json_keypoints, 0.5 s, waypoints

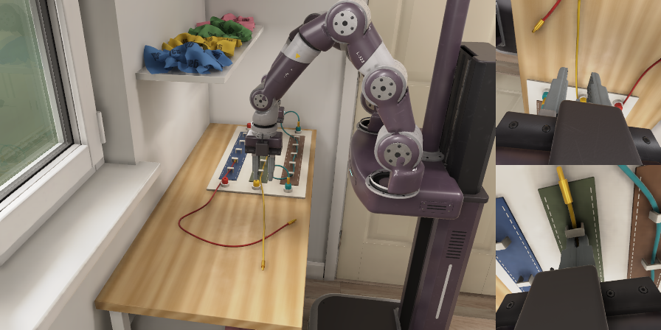R 424 -367 24, 0 0 -100, -100 2 0, 4. L 392 125 129, 0 0 -100, 100 -1 0, 30. Base. Camera 271 1200 713, 13 -88 -46, -99 -15 0
{"right": {"points": [423.2, -367.7, 144.5, 435.6, -367.5, 24.5, 411.8, -367.0, 24.4]}, "left": {"points": [392.5, 124.8, 249.1, 417.1, 124.5, 129.1, 367.4, 125.1, 129.2]}, "base": [0.0, 0.0, 0.000]}

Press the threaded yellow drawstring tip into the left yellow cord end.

{"right": {"points": [423.5, -372.1, 145.2, 448.7, -372.3, 25.3, 398.9, -371.3, 25.1]}, "left": {"points": [392.6, 125.2, 249.1, 417.2, 124.8, 129.1, 367.4, 125.3, 129.2]}, "base": [-0.1, -0.1, 0.000]}
